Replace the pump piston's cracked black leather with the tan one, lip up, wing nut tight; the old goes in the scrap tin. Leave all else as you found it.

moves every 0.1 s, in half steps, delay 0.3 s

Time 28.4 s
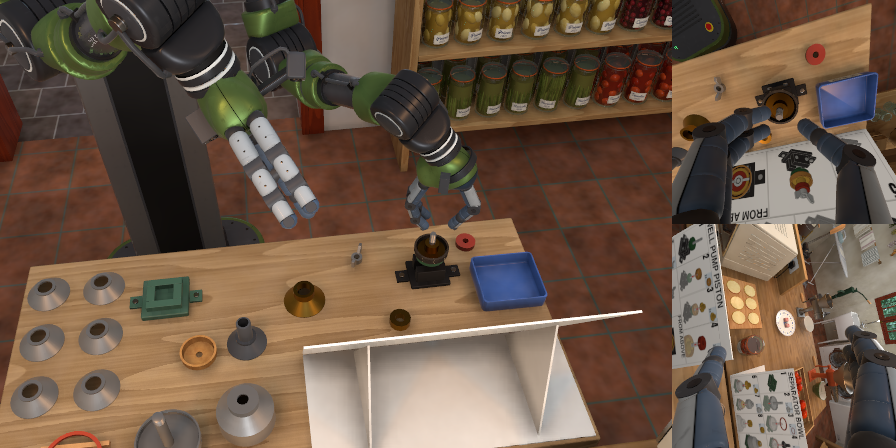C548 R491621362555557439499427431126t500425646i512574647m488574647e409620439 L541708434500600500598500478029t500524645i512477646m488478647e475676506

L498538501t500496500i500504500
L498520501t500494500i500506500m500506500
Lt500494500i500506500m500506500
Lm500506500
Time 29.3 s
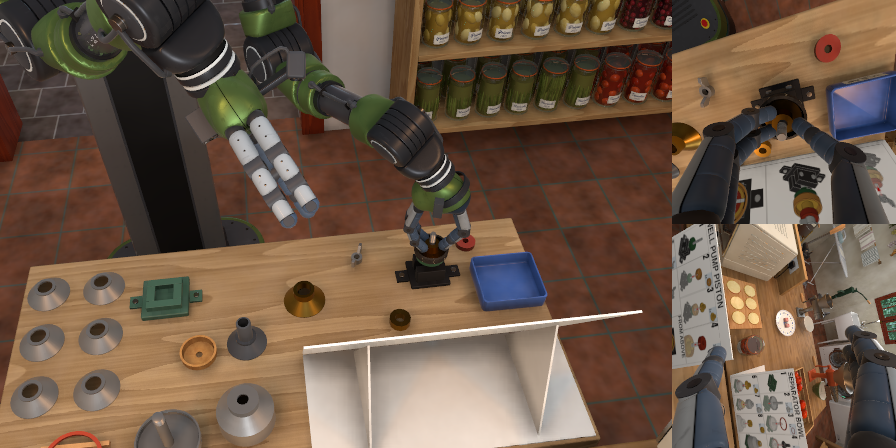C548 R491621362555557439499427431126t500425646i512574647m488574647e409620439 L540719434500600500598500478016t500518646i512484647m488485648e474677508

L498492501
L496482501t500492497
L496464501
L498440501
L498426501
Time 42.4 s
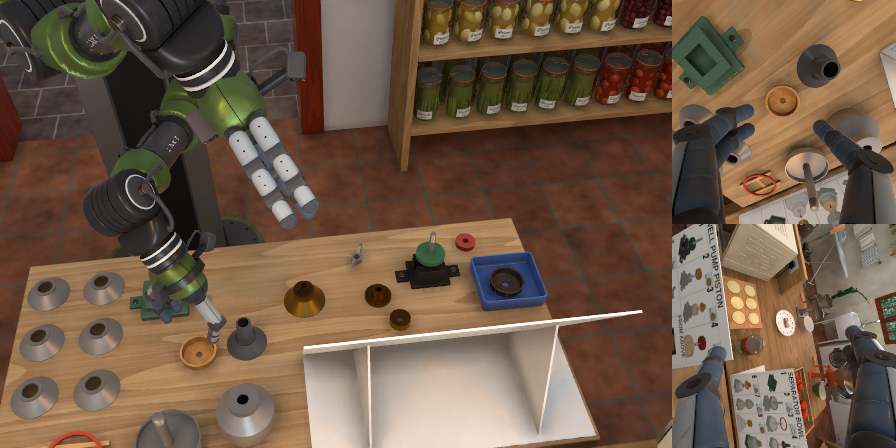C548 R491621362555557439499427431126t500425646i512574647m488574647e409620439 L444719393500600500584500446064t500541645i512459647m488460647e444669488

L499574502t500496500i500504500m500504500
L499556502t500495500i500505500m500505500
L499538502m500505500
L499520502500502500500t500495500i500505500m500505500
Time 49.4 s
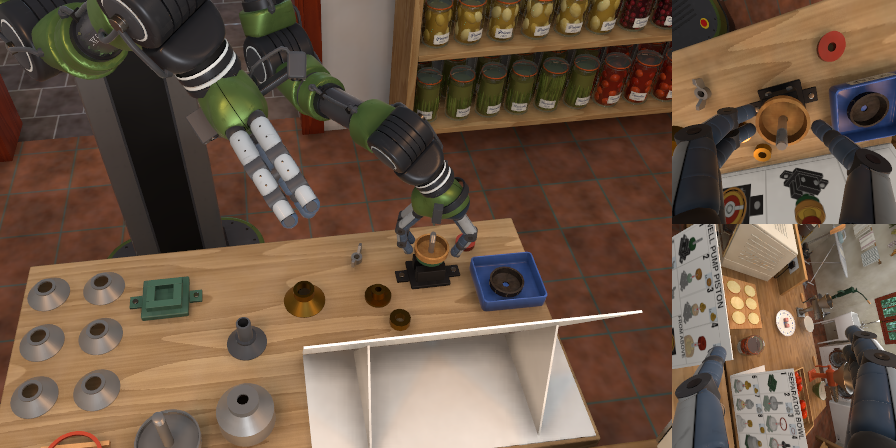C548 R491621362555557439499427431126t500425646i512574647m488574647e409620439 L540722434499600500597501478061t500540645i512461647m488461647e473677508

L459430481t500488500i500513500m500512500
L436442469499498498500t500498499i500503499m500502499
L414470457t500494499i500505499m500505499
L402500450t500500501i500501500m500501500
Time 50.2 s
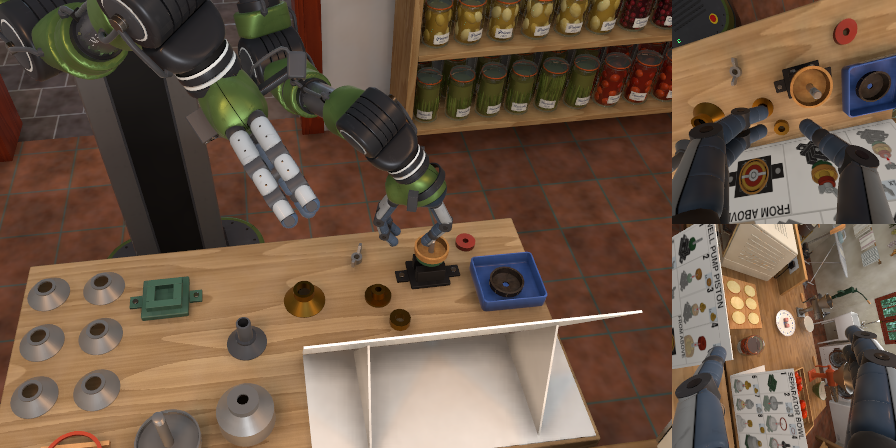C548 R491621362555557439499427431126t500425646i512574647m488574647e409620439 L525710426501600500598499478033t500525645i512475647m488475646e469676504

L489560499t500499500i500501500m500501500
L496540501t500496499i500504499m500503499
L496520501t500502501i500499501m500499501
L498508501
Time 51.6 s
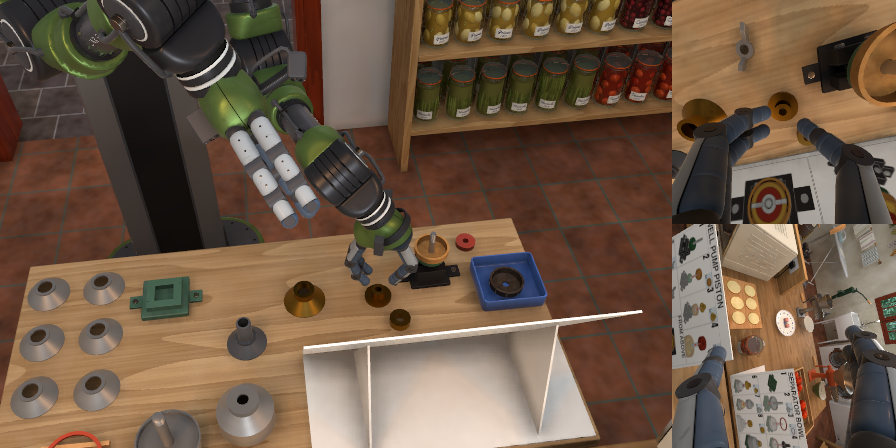C548 R491621362555557439499427431126t500425646i512574647m488574647e409620439 L518728422500600500598500478028t500523646i512478647m488477647e466677506

L499528502498500501500t500495500i500505500m500506500
Lt500495500i500505500m500506500
L496506501t500495500i500505500m500506500
Lt500499500i500505500m500501500
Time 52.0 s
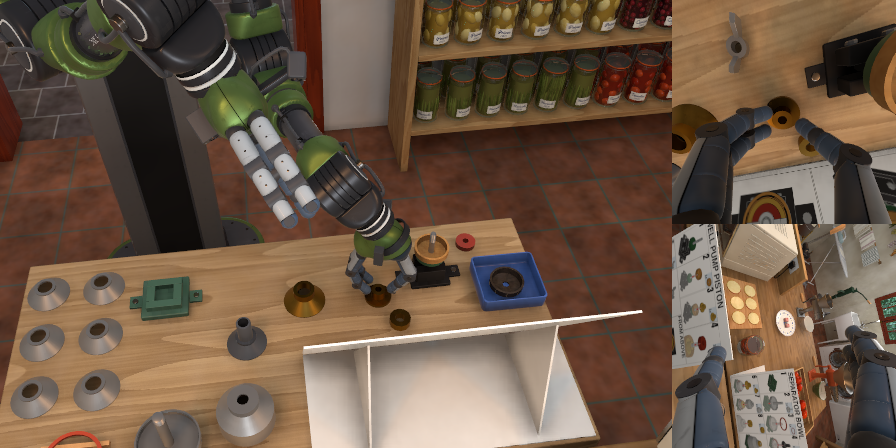C548 R491621362555557439499427431126t500425646i512574647m488574647e409620439 L518734422500600500598500478021t500519646i512481647m488481647e466677506

Lt500497499i500502499m500503499
Lt500493497i500504498m500505498
Lt500490496i500506497m500507497
hold
Li500507498
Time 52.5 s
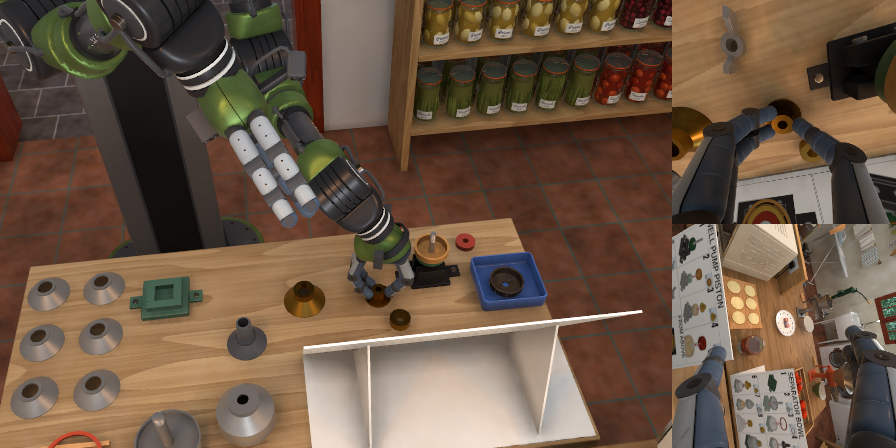C548 R491621362555557439499427431126t500425646i512574647m488574647e409620439 L518736422500600499598500478015t500517646i512484647m488484647e466677506

L499492502m500507498
L497484503
L499466502
L498444501
L498424501
L499410502
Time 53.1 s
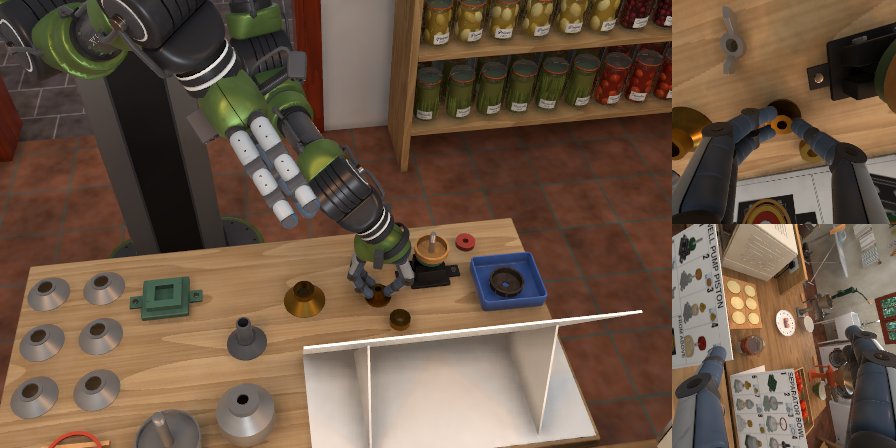C548 R491621362555557439499427431126t500425646i512574647m488574647e409620439 L518735422500600499598500478015t500516645i512484647m488484647e466678506

L506402507
L523400514
L545404526
L570416540
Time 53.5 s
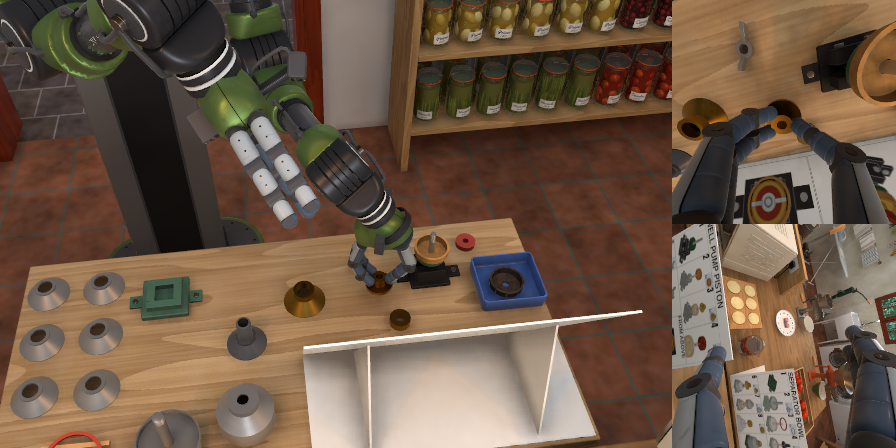C548 R491621362555557439499427431126t500425646i512574647m488574647e409620439 L518723422500600499598500478015t500516645i512484647m488484647e467677505

L584436550
L591462552
L578482546
L560498534
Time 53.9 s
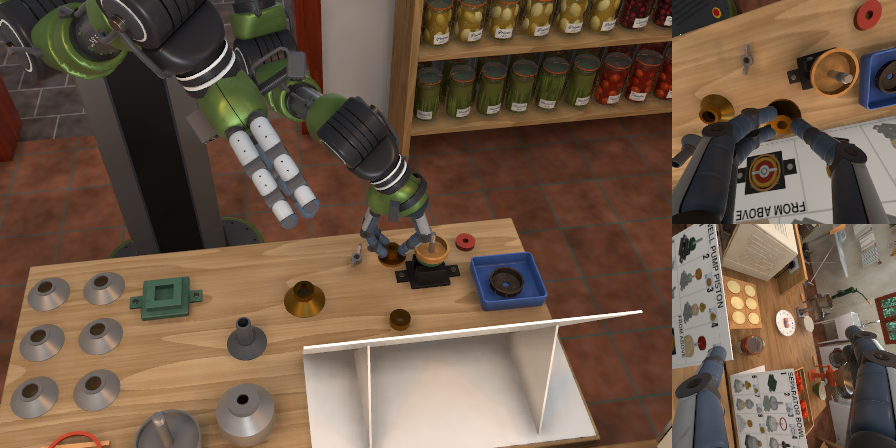C548 R491621362555557439499427431126t500425646i512574647m488574647e409620439 L526708426500600499598500478015t500516645i512484647m488484647e471676504

L536504523
hold
hold
hold
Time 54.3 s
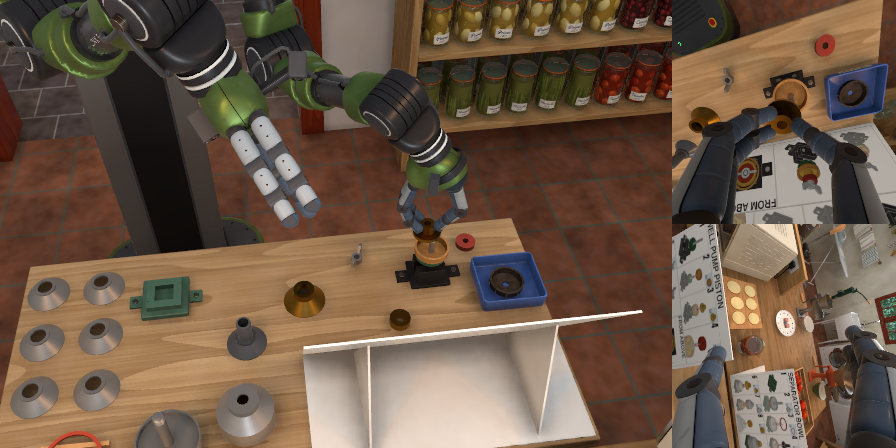C548 R492621362555557439499427432126t500425646i512574647m488574647e409620439 L539705433499600499598500478015t500516645i512484647m488484647e475676505

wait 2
L498500501
L496506501
L496512501
L496518501
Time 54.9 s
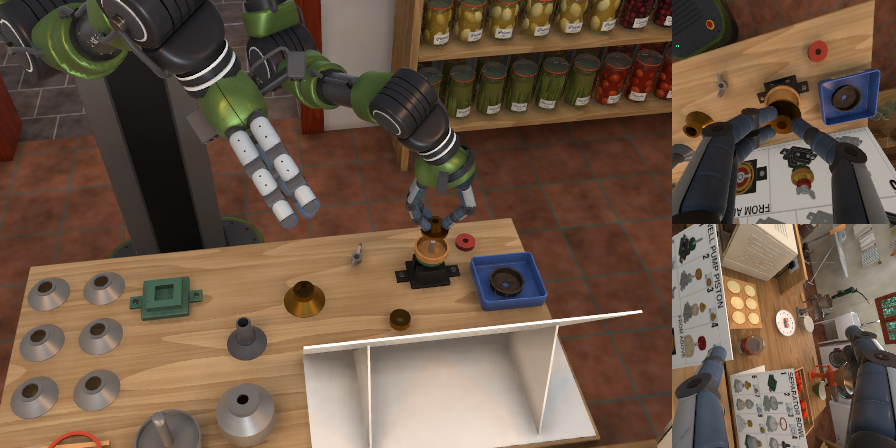C548 R491621362555557439499427431126t500425646i512574647m488574647e409620439 L541706434500600499598500478015t500516645i512484647m488484647e475676506

L497530503
L499540502
L499550502
L498550501t500494498i500505498m500506498
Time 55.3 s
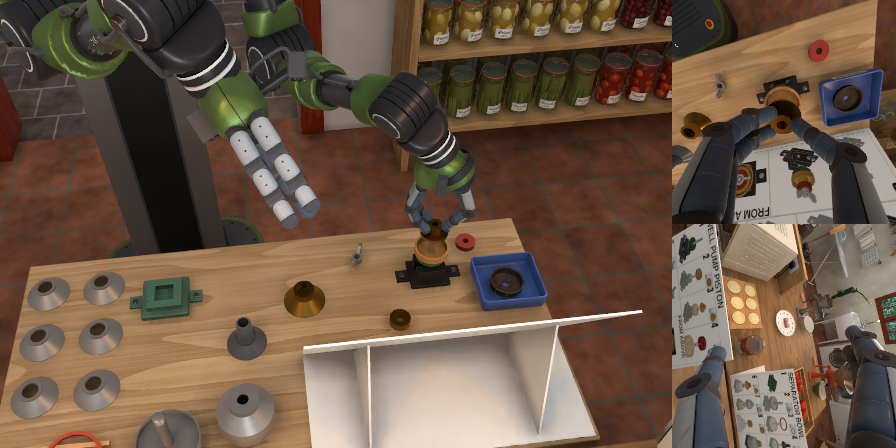C548 R491621362555557439499427431126t500425646i512574647m488574647e409620439 L540708434500600499598500478015t500516645i512484647m488484647e475676506

L496540501t500498499i500502499m500502499
L496526501t500501500i500499500m500499500
Lt500502500i500498500m500498500
Lt500503500i500497500m500497500
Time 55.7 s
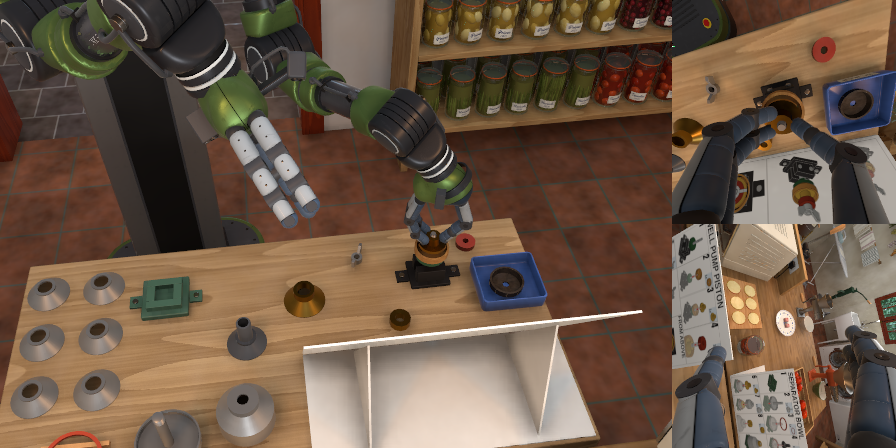C548 R491621362555557439499427431126t500425646i512574647m488574647e409620439 L541717434500600500598500478015t500516645i512484647m488484647e474677508

Lt500503500i500496500m500496500
Li500497500m500497500
Lt500502500
hold
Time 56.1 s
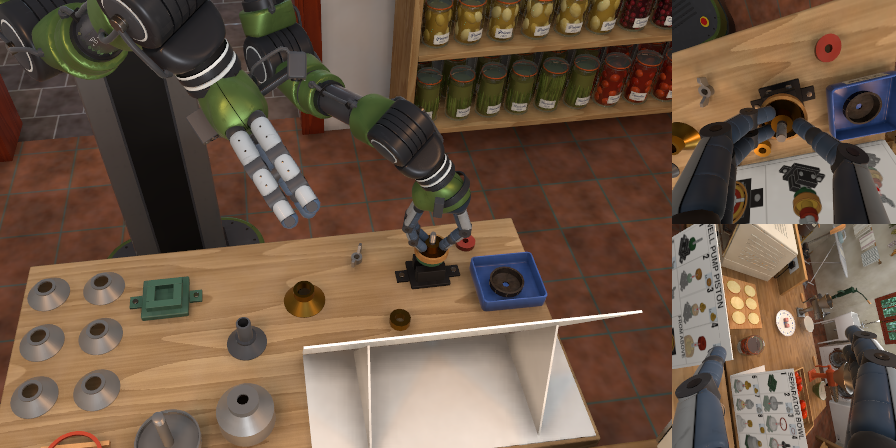C548 R491621362555557439499427431126t500425646i512574647m488574647e409620439 L540719434500600499598500478020t500519645i512481647m488482647e473677508

hold
L498488501t500509500i500491500m500491500
L499476502t500512500i500488500m500489500
L504452505t500512500m500491500
L510434514t500504500i500496500m500497500
L527432529t500499500i500501500
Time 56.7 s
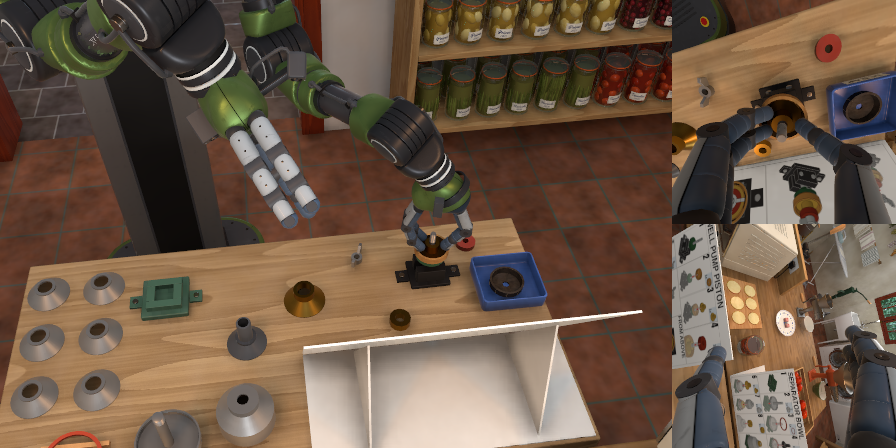C548 R491621362555557439499427431126t500425646i512574647m488574647e409620439 L540718434500600499598500478030t500524645i512477647m488477647e474677508

L545448547
L566490566502500499500
L577532575
L574572572
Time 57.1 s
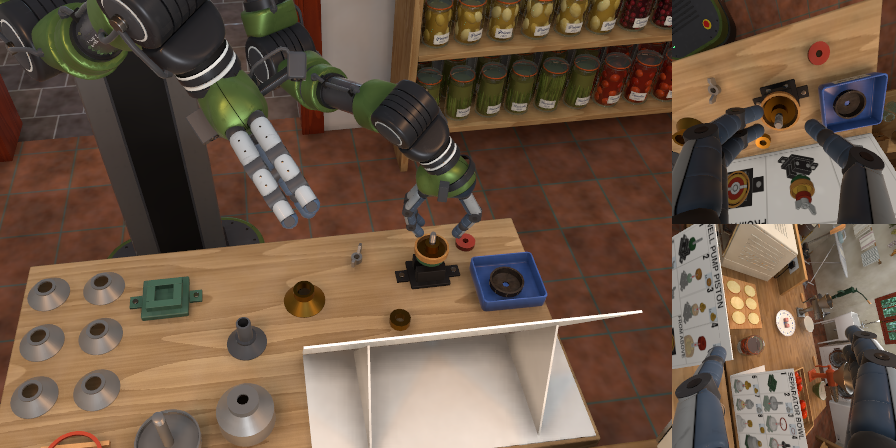C548 R491621362555557439499427431126t500425646i512574647m488574647e409620439 L543709437500600499598500478043t500531645i512470647m488471647e476676508

L559592558
L534592538
L517582522
L503560510
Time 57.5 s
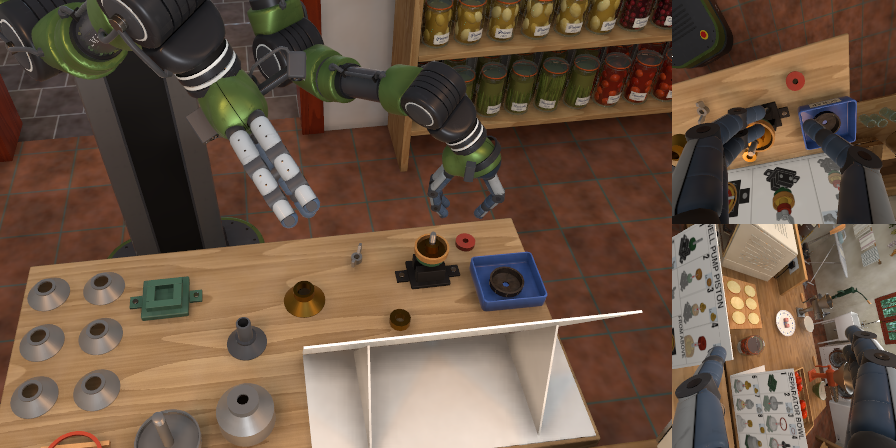C548 R491621362555557439499427432126t500425646i512574647m488574647e409620439 L556715448500600500598500478041t500530645i512471647m488471647e479677512

L499540504
L498520501
hold
hold
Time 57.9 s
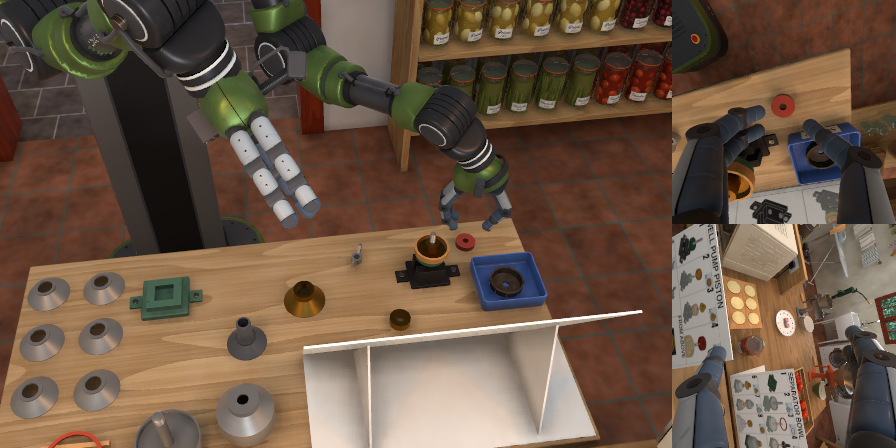C548 R491621362555557439499427431126t500425646i512574647m488574647e409620439 L559728451500600500598500478041t500530645i512471647m488471647e478677514

hold
hold
hold
hold
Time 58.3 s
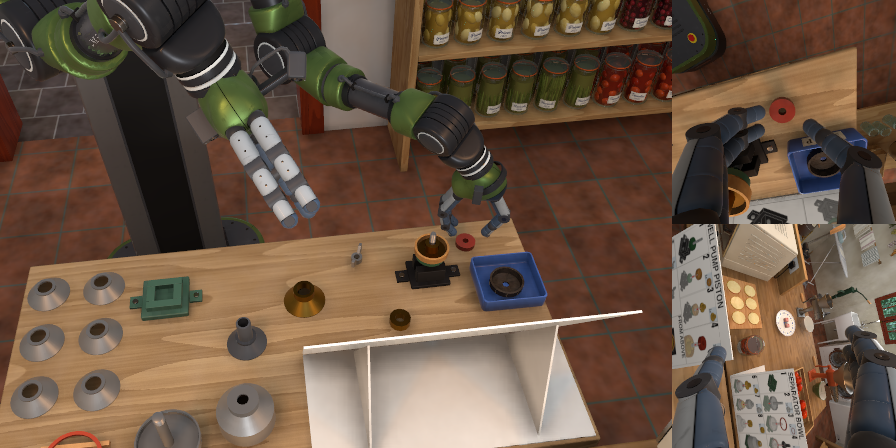C548 R491621362555557439499427431126t500425646i512574647m488574647e409620439 L559730451500600500598500478041t500530645i512471647m488471647e478677514

L497508503
L497520503
L497534503
L499540502t500496500i500504500m500505500
L499538502t500495500i500505500m500506500
L498526501i500505500
L498514501t500495500i500505500m500506500
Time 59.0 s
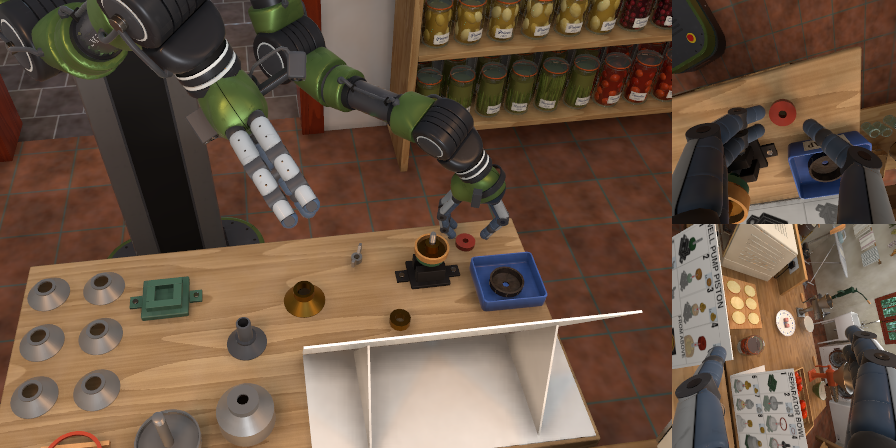C548 R491621362555557439499427432126t500425646i512574647m488574647e409620439 L559734452500600500598500478041t500530645i512471647m488471647e478677514

Lt500495500i500505500m500502500
Li500505500m500501500
Lt500498499i500502499m500503499
Lt500495498i500504498m500505498
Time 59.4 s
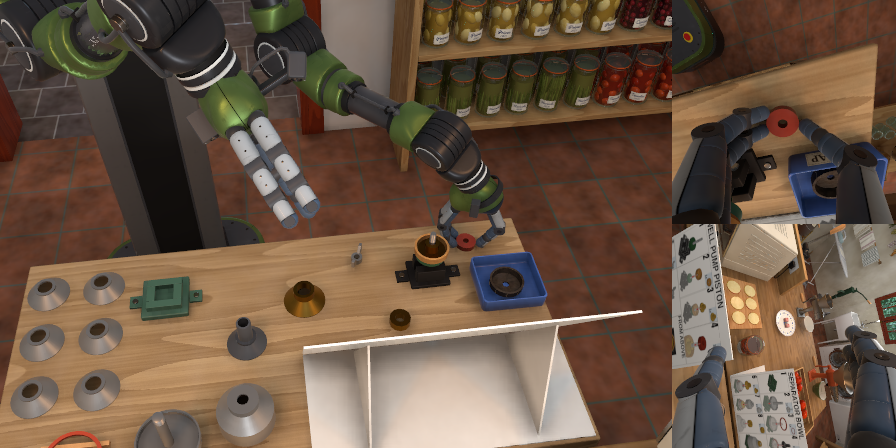C548 R491621362555557439499427432126t500425646i512574647m488574647e409620439 L559738451500600500598500478030t500524645i512477647m488477647e478677514

Lt500493497i500506498m500507498
Lt500493498
hold
L497494503
L497484503
L499466502
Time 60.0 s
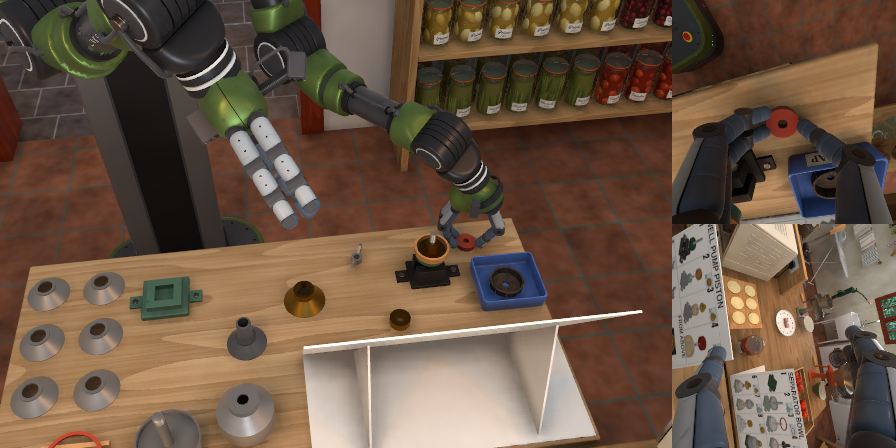C548 R491621362555557439499427432126t500425646i512574647m488574647e409620439 L559738451500600500598500478028t500523645i512478646m488478646e478677514

L498442501
L498424501
L496410499
L489402493
L476400482
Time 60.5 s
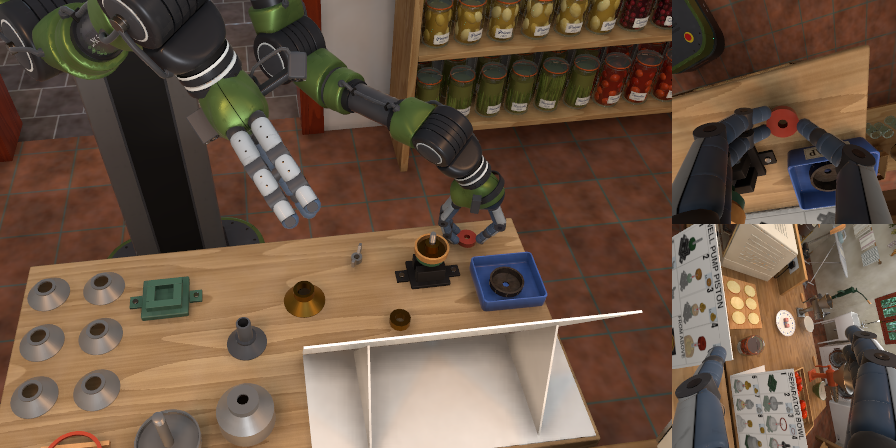C548 R491621362555557439499427431126t500425646i512574647m488574647e409620439 L559733452500600500598500478028t500523645i512478646m488478646e478677514

L458404464
L438416445
L426436434
L421462430
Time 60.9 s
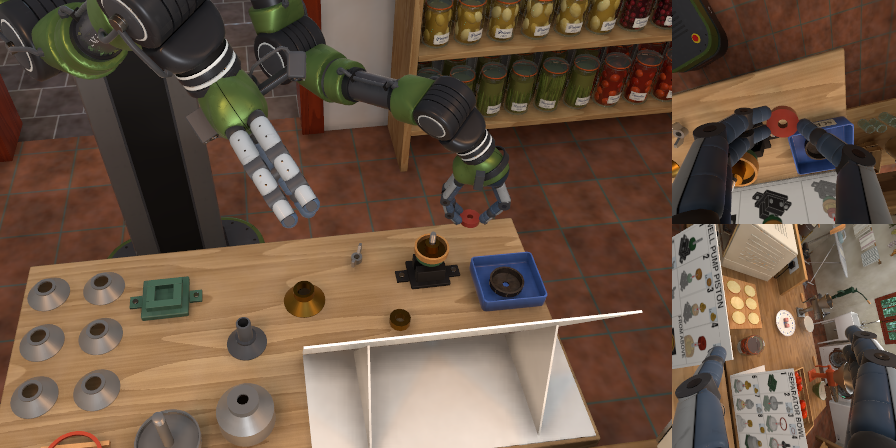C548 R491621362555557439499427431126t500425646i512574647m488574647e409620439 L558717450500600500598500478028t500523645i512478646m488478646e478677512

L430484439
L447498453
L465504473
L481504487
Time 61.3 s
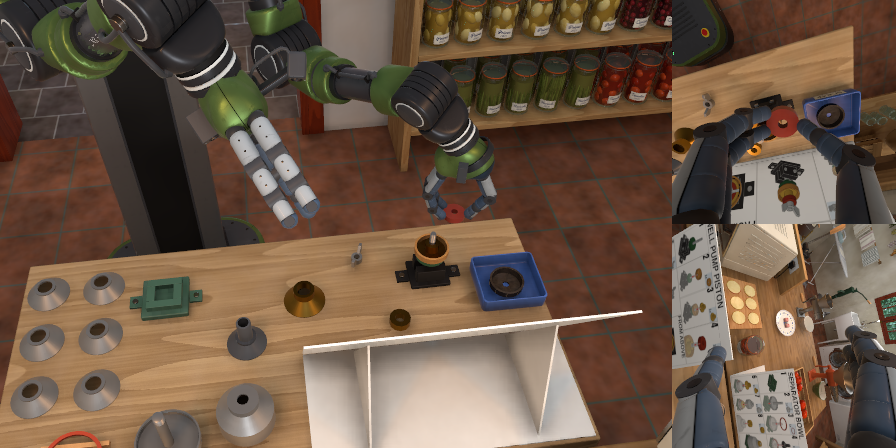C548 R491621362555557439499427431126t500425646i512574647m488574647e409620439 L546708439501600500598500478027t500523645i512478646m488478646e476676507

hold
hold
hold
L498500501
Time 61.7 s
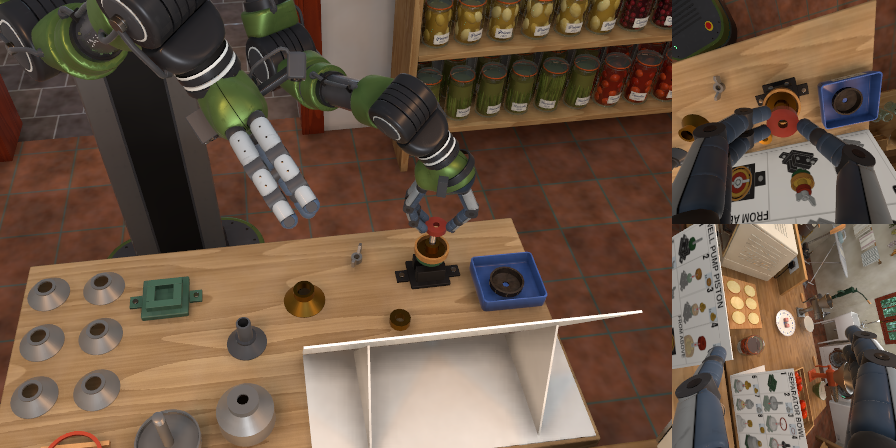C548 R491621362555557439499427431126t500425646i512574647m488574647e409620439 L541708434500600500598500478027t500523645i512478646m488478646e475676506

L496504501
L496510501
L496518501
L498526501
L498534501t500495499i500504499m500504499
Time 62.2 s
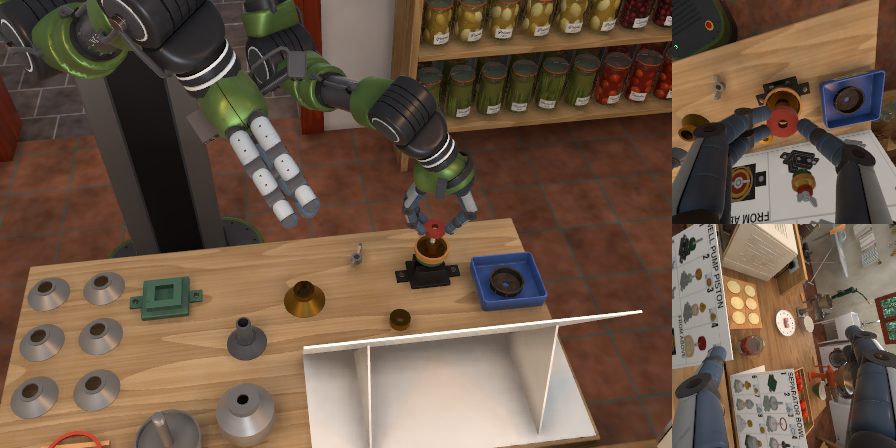C548 R491621362555557439499427431126t500425646i512574647m488574647e409620439 L540709434500600500598500478027t500523645i512478646m488478646e475676506

L498530501t500498500i500501500m500501500
L496522501t500501500i500499500m500499500
L497510503t500502500i500498500m500498500
Lt500503500i500497500m500497500
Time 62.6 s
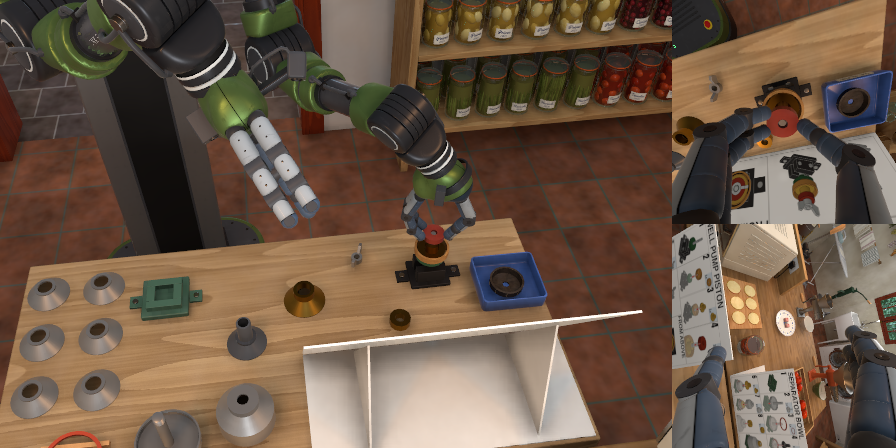C548 R491621362555557439499427431126t500425646i512574647m488574647e409620439 L540714434500600500598500478028t500523645i512478646m488478646e474676507

Lt500503500i500496500m500497500
Li500497500m500497500
L498498501t500502500m500497500
Lt500502500i500499500
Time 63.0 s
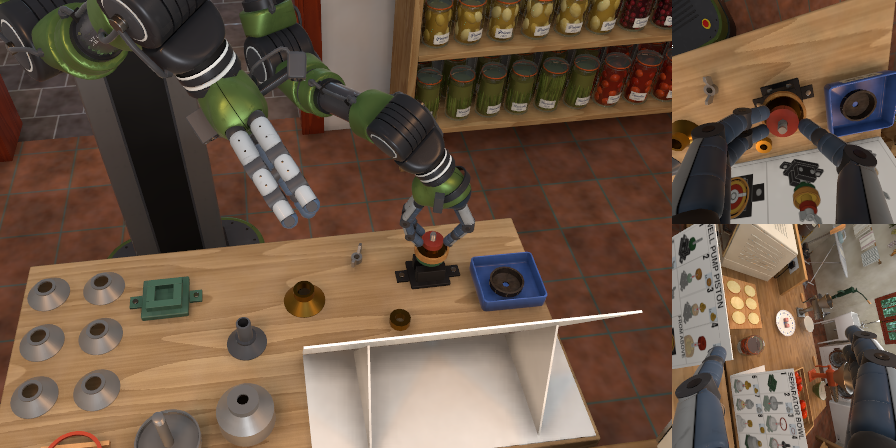C548 R491621362555557439499427431126t500425646i512574647m488574647e409620439 L540716434500600500598500478033t500526645i512475646m488476647e474677508

hold
Li500499500
L496492501
L497484503
L498466501t500495500i500505500m500505500
L498448501
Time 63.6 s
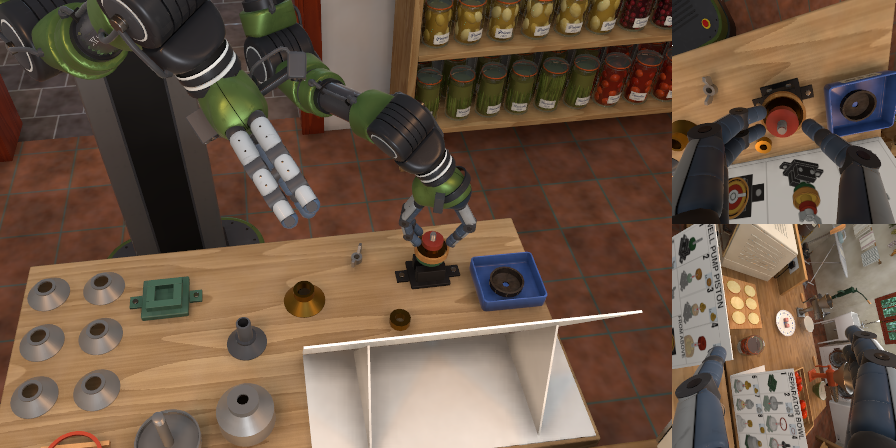C548 R491621362555557439499427431126t500425646i512574647m488574647e409620439 L540716434500600500598500478039t500529645i512473647m488472647e474676507

L492442502m500505500
L479452506t500499500i500501500m500501500
L456468513t500496499i500503499m500504499
L428484519t500499500i500501500m500501500
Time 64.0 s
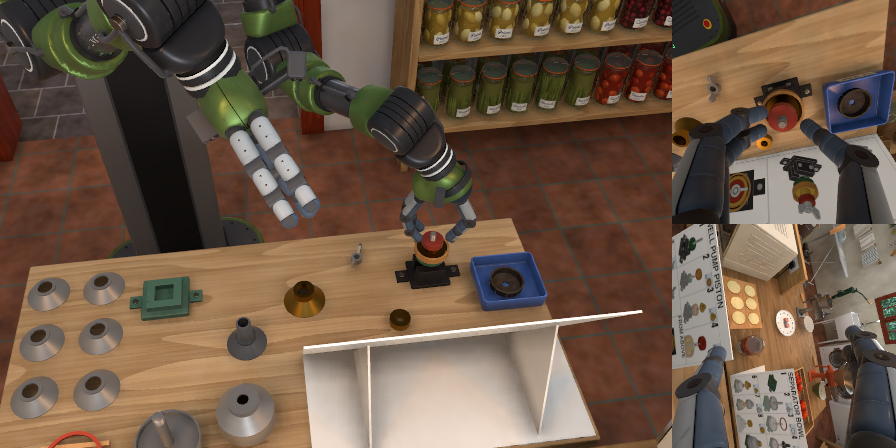C548 R491621362555557439499427432126t500425646i512574647m488574647e409620439 L540711434500600500598500478031t500525645i512476647m488476647e474676506

L405502524500502500500t500496499i500503499m500504499
L388524529t500500501i500501501m500500501
L386548530t500498500i500501500m500502500
L392574530t500501501i500499501m500499501
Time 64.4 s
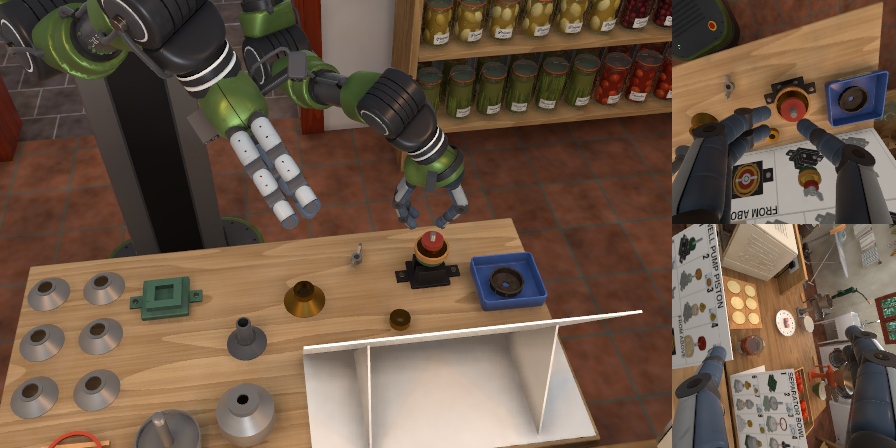C548 R491621362555557439499427431126t500425646i512574647m488574647e409620439 L533706436500600500598500478027t500522645i512478646m488479646e470678510

L413586524i500501500
L439584518i500500501
L463568509i500501500
L483548505
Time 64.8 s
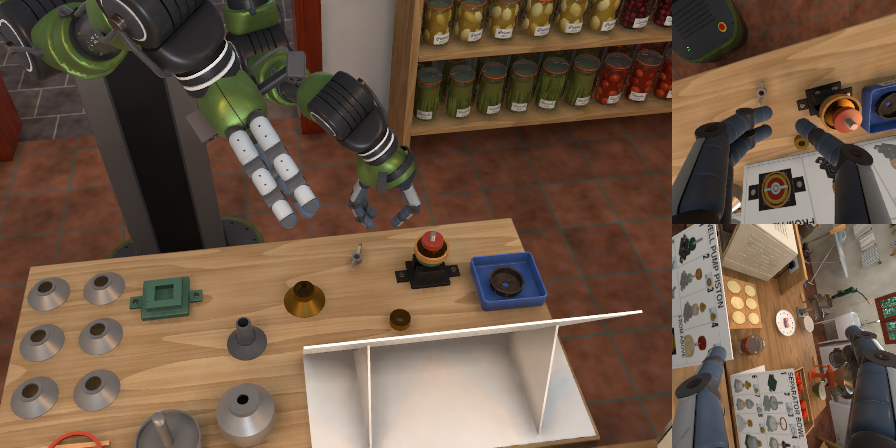C548 R491621362555557439499427431126t500425646i512574647m488574647e409620439 L515714440501600500597499478025t500522645i512479647m488479647e460682521

L492528502
hold
hold
hold
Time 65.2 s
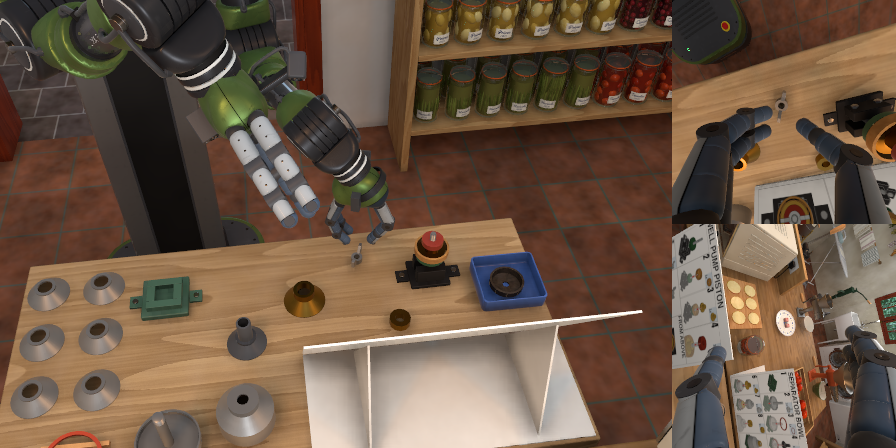C548 R491621362555557439499427431126t500425646i512574647m488574647e409620439 L509726442500600500597500478026t500522646i512479647m488479647e458683525

hold
L498502501500504500500
L498506501500506500500
L498524501500512500500
L496540501498516501500
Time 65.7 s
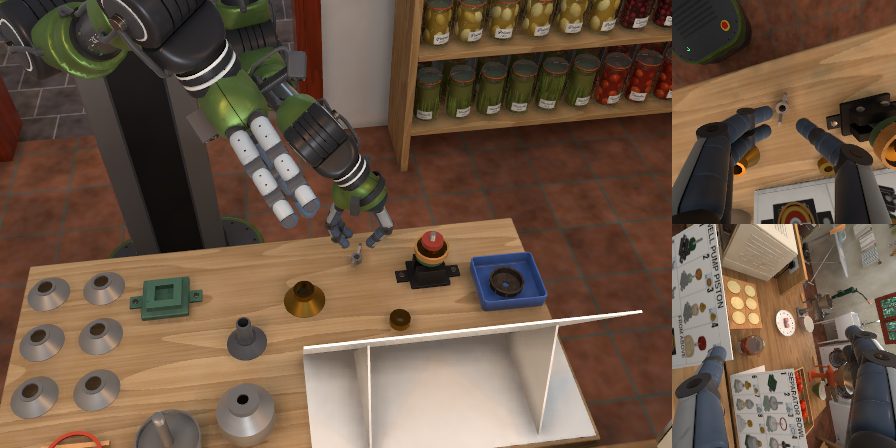C548 R491621362555557439499427432126t500425646i512574647m488574647e409620439 L509727442500600500597500478026t500522646i512479647m488479647e458683525

L497552503498516501500
L497550503498512501500t500495500i500505500m500505500
L499540502m500506500
L498526501t500494500i500505500m500506500
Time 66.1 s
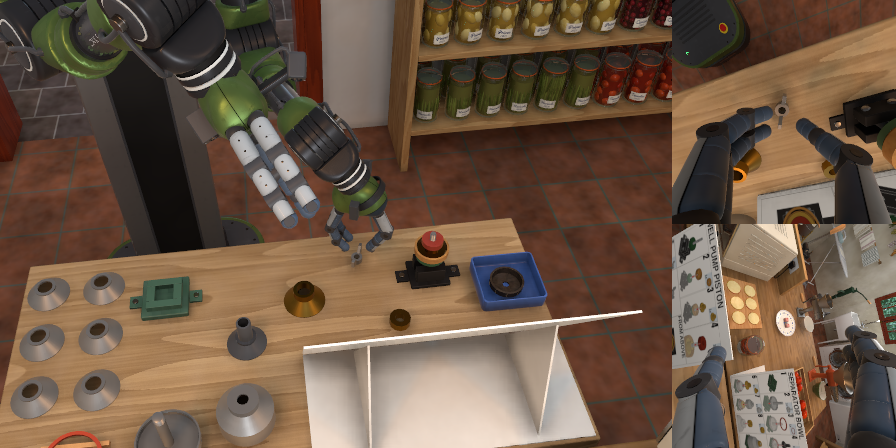C548 R491621362555557439499427431126t500425646i512574647m488574647e409620439 L509731442500600500596500471026t500522646i512479647m488479647e457683527

L498514501t500494500i500506500m500506500
L498504501499500498500t500494500i500505500m500506500
Lt500499500i500502500m500506500
Lt500497499i500502499m500503499
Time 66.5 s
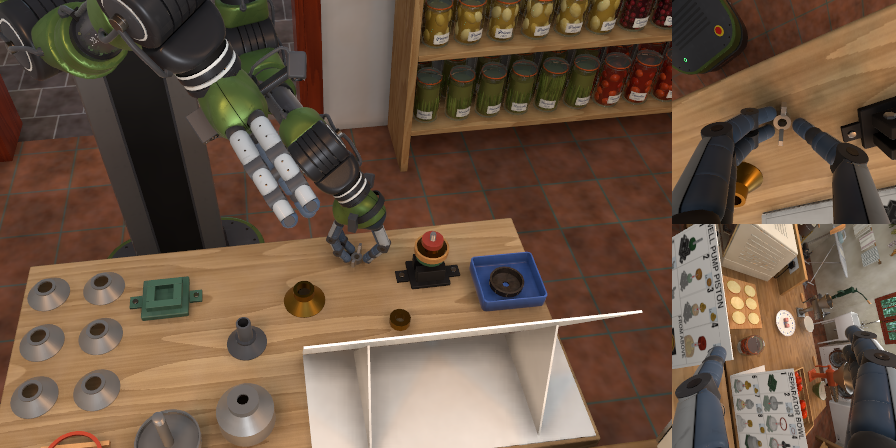C548 R491621362555557439499427431126t500425646i512574647m488574647e409620439 L509738442499600500594500467015t500517646i512484647m488484647e457683527

Lt500494497i500505498m500505498
Lt500493497
Lt500492497i500505498m500505498
Lt500493498i500506498m500506498
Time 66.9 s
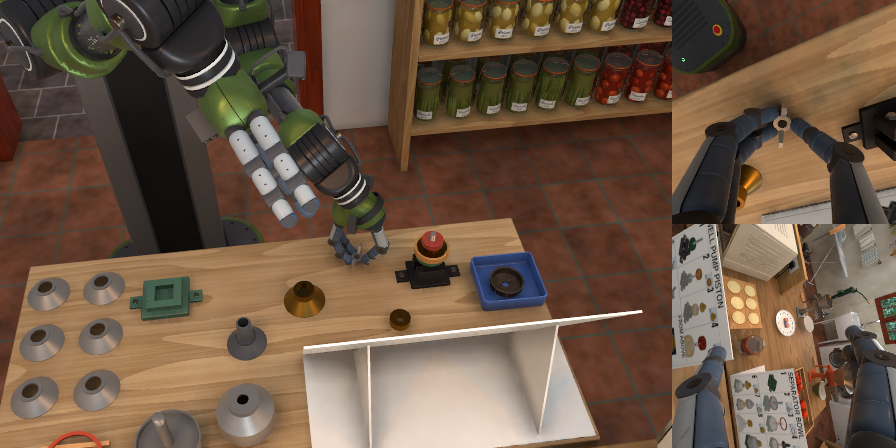C548 R491621362555557439499427432126t500425646i512574647m488574647e409620439 L509738442500600499594500467012t500516646i512486647m488487648e457683528

L497496503
L496484501
L498466501
L498444501
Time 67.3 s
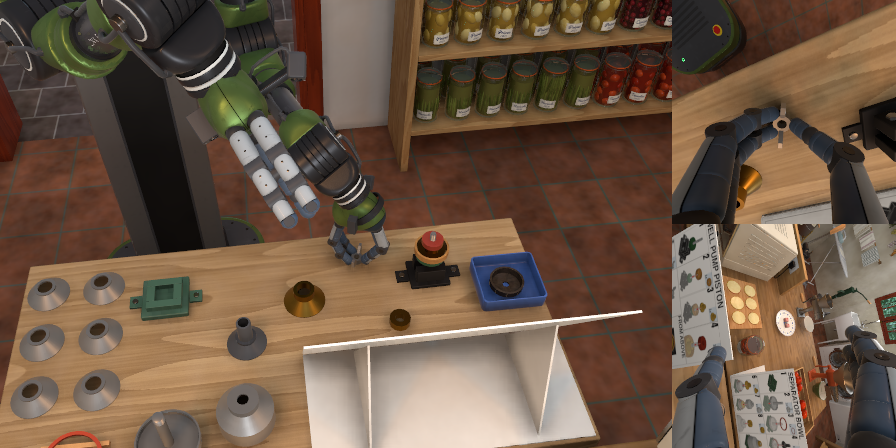C548 R491621362555557439499427431126t500425646i512574647m488574647e409620439 L509738442500600499594500467011t500514646i512486647m488487647e457683528

L504424499
L514412498500498500500
L533404492500496500500
L558400485500494500500
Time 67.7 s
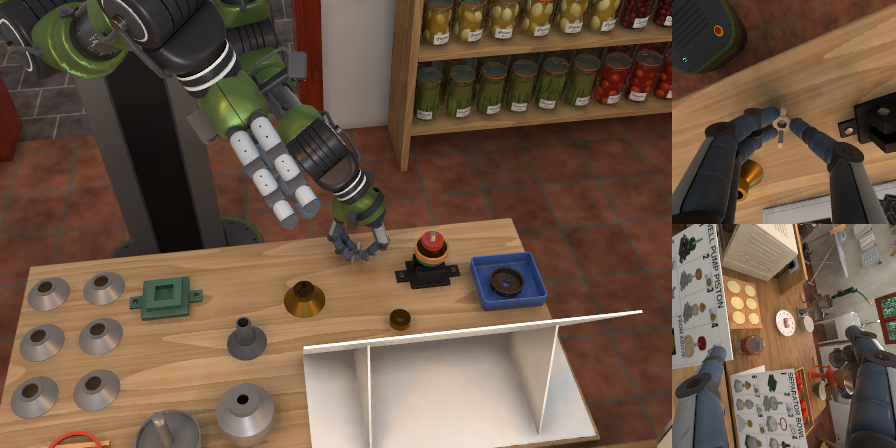C548 R491621362555557439499427431126t500425646i512574647m488574647e409620439 L509733442500600499594500467011t500514646i512486647m488487647e457683527

L584406479500492500500
L603416474500490500500
L607436474500488500500
L605460475500488500500
